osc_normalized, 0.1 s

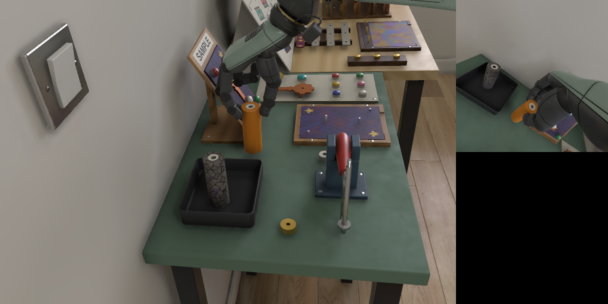R 752 -167 116, 0 0 -100, 100 -7 0, 29, tips 20 32 148, 31 80 149, 8 81 149, -13 48 74. Base. Camera 688 538 530, 13 -80 -58, -99 -9 -10

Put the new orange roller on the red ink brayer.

[-0.018, 0.028, 0.132, 0.000, 0.000, 0.000, 0.77, 0.000, 0.009, 0.000, -0.001, -0.008, -0.003, -0.003, -0.007, 0.001, 0.000, 0.003, -0.007, 0.000, 0.000, 0.000]
